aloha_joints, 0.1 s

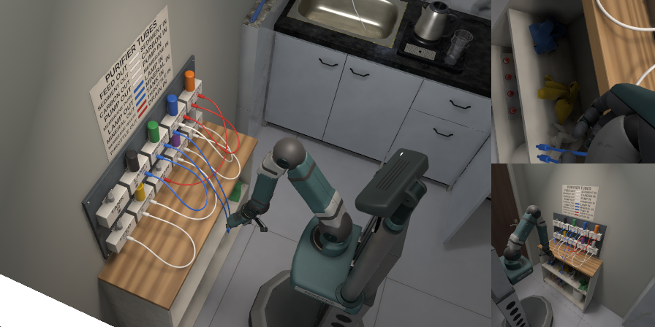R joints 4 32 143 -21 -41, 407 -33 798, -9 -39 -92, 83 47 -28, 10, tips 18 29 106, 18 65 107, 7 43 74. Torso joints 625. Base. Camera 115 889 2517, 18 -57 -80, -92 -38 6
[0.064, 0.562, 2.496, -0.362, -0.720, 0.10, 0.018, 0.029, 0.106, 0.018, 0.065, 0.107, 0.007, 0.043, 0.074, 0.625, 0.000, 0.000, 0.000]

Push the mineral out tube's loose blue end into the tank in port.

[0.061, 0.820, 2.461, -0.714, -0.968, 0.10, 0.018, 0.029, 0.106, 0.018, 0.064, 0.107, 0.007, 0.043, 0.074, 0.625, 0.000, 0.000, 0.000]
